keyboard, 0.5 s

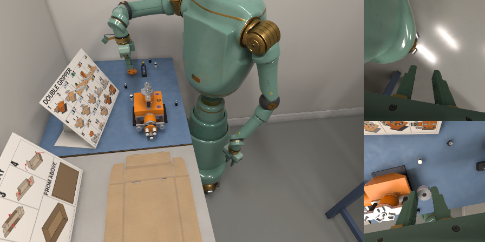R -240 617 990, 9 100 1, -15 0 99, 26. L 332 1155 788, 0 100 0, 63 0 -78, 30. Base. Camera 1638, 2 71 70, 100 -3 0

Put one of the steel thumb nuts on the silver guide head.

R> d70 f11 s54 q13 x25
